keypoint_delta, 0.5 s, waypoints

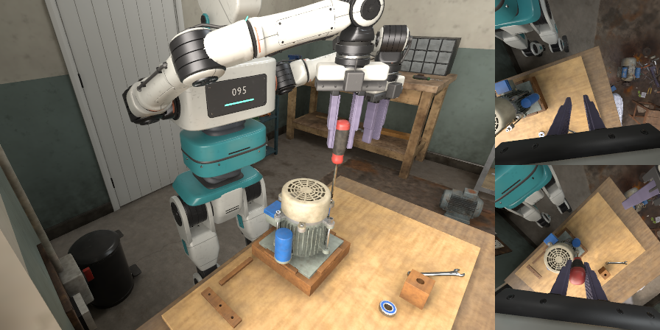R 200 260 562, 0 100 0, 99 0 -11, 29. L 352 327 738, 0 100 0, 83 0 56, 30. Base. Camera 597, -1 49 87, 100 2 0

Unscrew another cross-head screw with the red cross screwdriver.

R502501499539499513459499487 L500500500
